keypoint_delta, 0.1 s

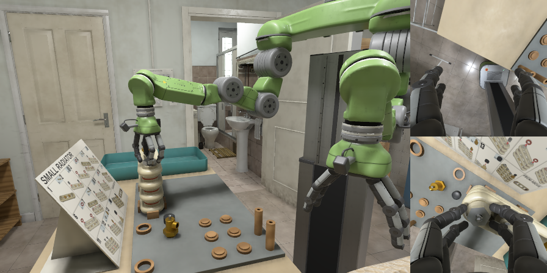R -198 246 791, 0 100 0, -72 0 69, 39, tips 18 -28 147, 18 28 147, -18 28 146, -18 -28 146. L 268 248 404, 0 100 0, -64 0 77, 126, tips 18 74 147, 18 -74 147, -18 -74 147, -18 74 147. Base. Camera 458, 0 21 98, 100 2 0

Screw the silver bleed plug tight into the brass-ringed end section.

R501502500493500511505500491t500506500i500495500m500495500r500510500 B500500500
